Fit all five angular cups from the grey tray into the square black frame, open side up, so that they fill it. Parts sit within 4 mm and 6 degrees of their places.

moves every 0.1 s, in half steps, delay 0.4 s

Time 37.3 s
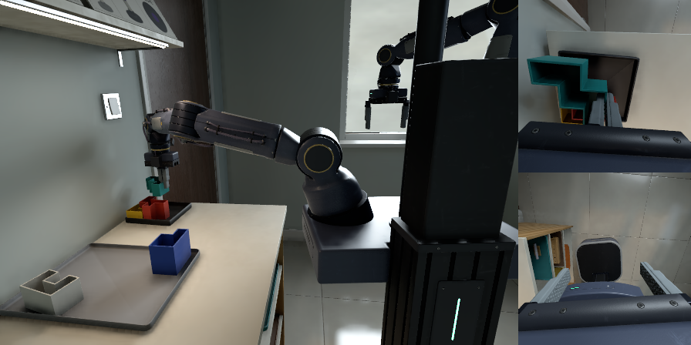C516 R610534507500600500600500499110e658456448 L413582506500600499597500478002e457516442

hold
hold
L503496497
hold
L501496498
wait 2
L502502500502500500500
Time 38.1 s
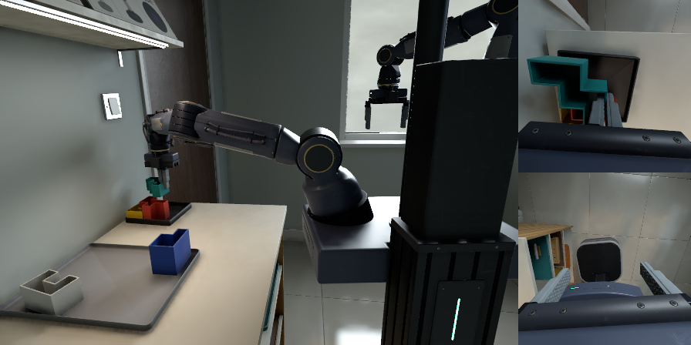C516 R610534507500600500600500499110e658456448 L413582506500600499597500478002e457516441

L502506500
L502518500
L501526498
L501532498
L501534498
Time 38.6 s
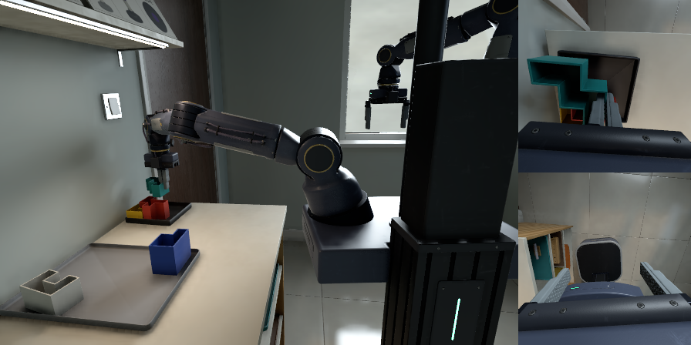C516 R610534507500600500600500499110e658456448 L413582506500600500597500478002e457517441

L501536496
L501536494
L501528494
L501520496
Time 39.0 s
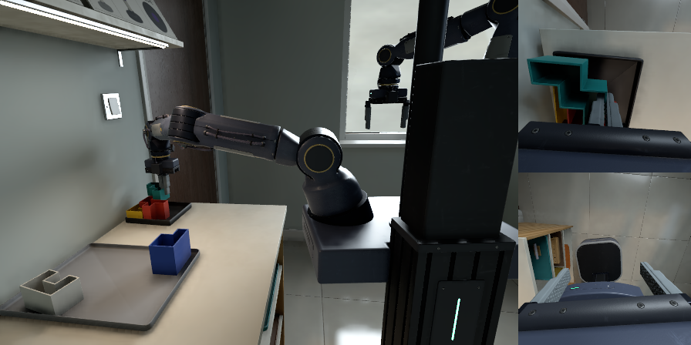C516 R610534507500600500600500499110e658456448 L413588506500600500597500478002e456519441

L500516498
L498518500
L498514500
L500508500
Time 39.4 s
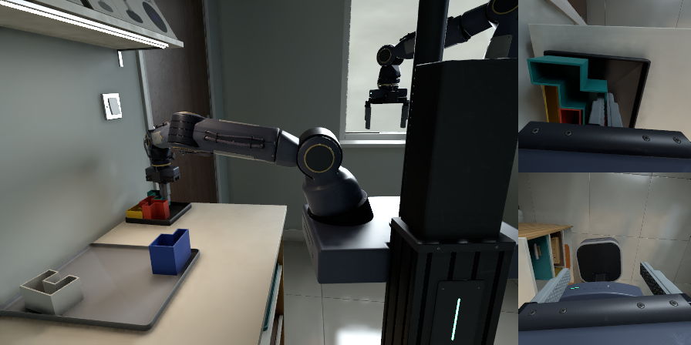C516 R610534507500600500600500499110e658456448 L413595506500600500597500478002e455523441

hold
hold
L501498498
hold
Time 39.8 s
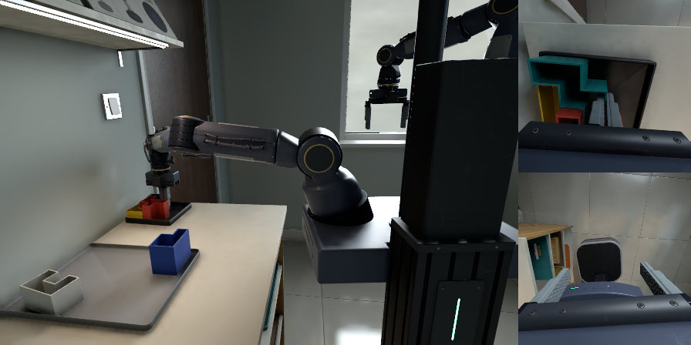C516 R610534507500600500600500499110e658456448 L412599506500600500597500478002e455525442

L501498498502500500511
hold
hold
hold
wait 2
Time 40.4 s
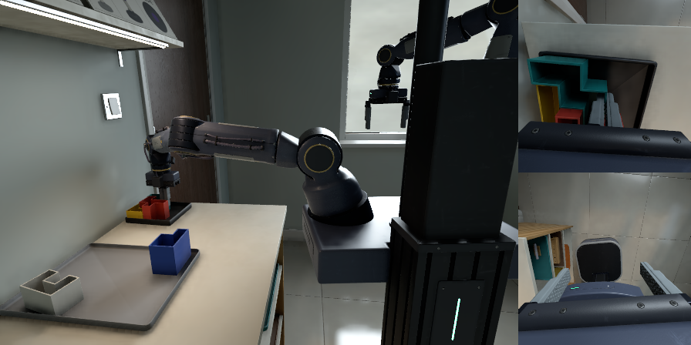C516 R610534507500600500600500499110e658456448 L412599506500600500597500478003e455526442

L501484498
L501468498
L501442498
L501428498500500500504
L501438485
L498460467
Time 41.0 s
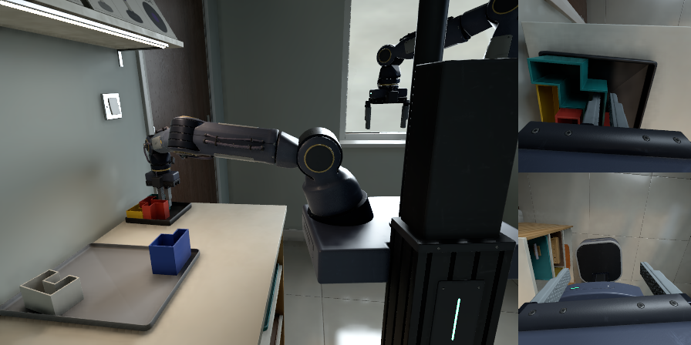C516 R610534507500600500600500499110e658457448 L412599506501600501597500478013e455525441

L495480437500502500500
L495492415
L493496397500504500500
L492498393500504500500
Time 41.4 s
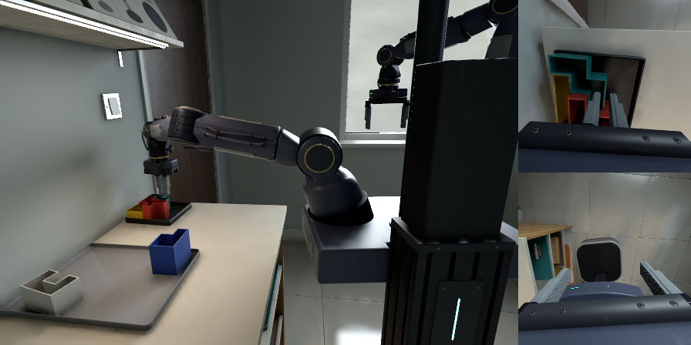C516 R610534507500600500600500499110e658456448 L412587505500600501597500478013e456519440

L492498391500504500500
L491498389500504500500
L491498389500504500500
L492498393500504500500
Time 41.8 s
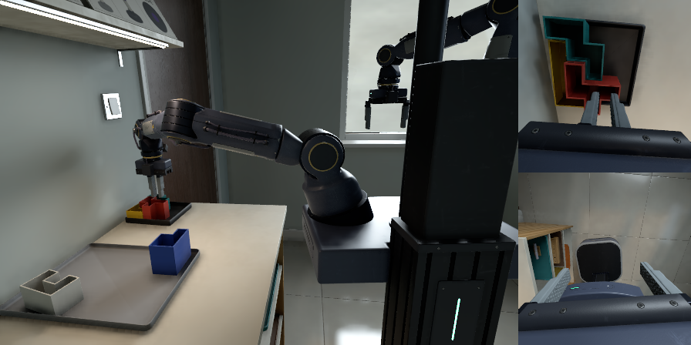C516 R610534507500600500600500499110e658456448 L411585489500600500597500476017e457514426

L492498391
L492498391500504500500
L491498389
L492498391500504500500
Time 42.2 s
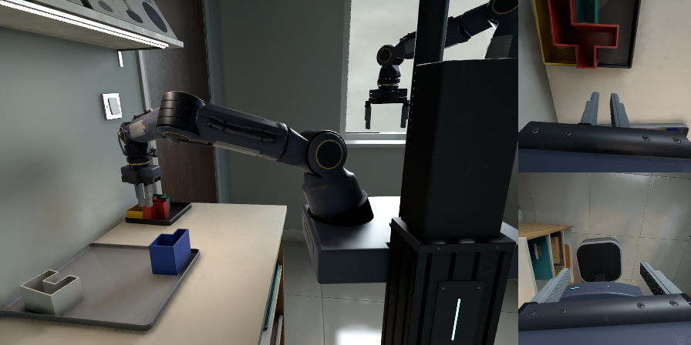C516 R610534507500600500600500499110e658457448 L409585470500600501596500473017e461510410

L492498391498504500500
L492498391
L492498391500504500500
L491498389500504500500
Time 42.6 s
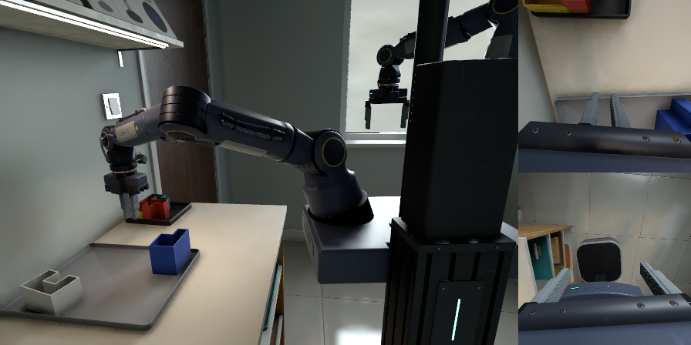C516 R610534507500600500600500499110e658457448 L407584447500600501596500471017e466508396

L492498393500504500500
L490498393
L492500391500504500500
L492500393498504500500
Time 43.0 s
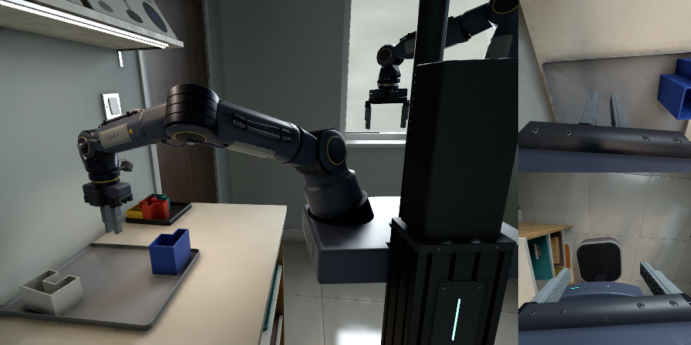C516 R610534507500600500600500499110e658457448 L405584422500600500595500468017e472508386

L493498395498504500500
L493498403
L495502429
L497506455
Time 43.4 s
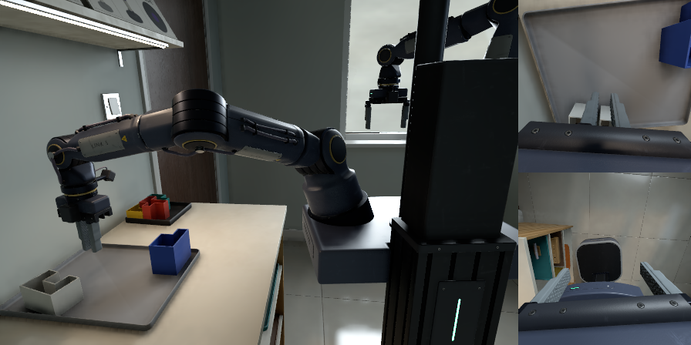C516 R610534507500600500600500499110e658457448 L402584400500600501594500466017e476511379

L499504478498502500500
hold
hold
hold
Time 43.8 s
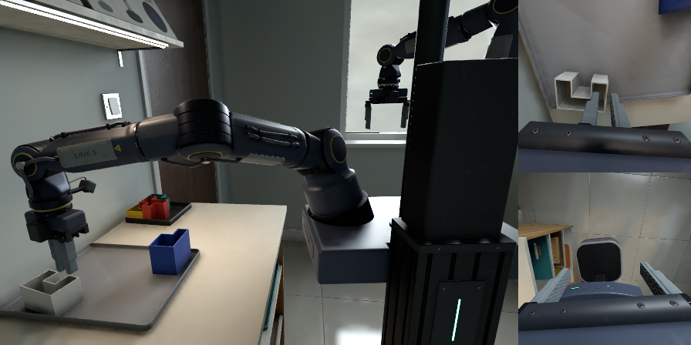C516 R610534507500600500600500499110e658457448 L401585381500600500593500464017e478514375

hold
hold
L500500502
hold
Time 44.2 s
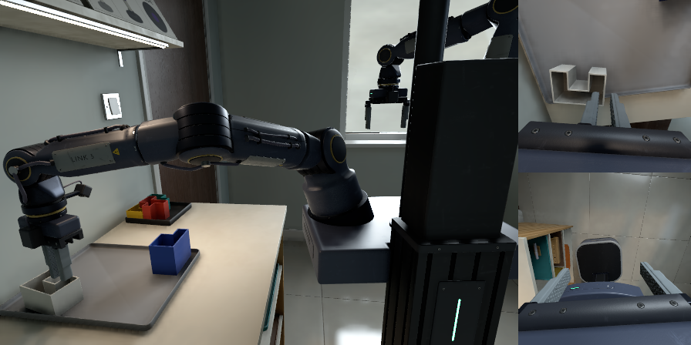C516 R610534507500600500600500499110e658456448 L400585378500600500593500463017e478515375

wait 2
L502502501
L502510501
L502524501
L502536500
L502540500
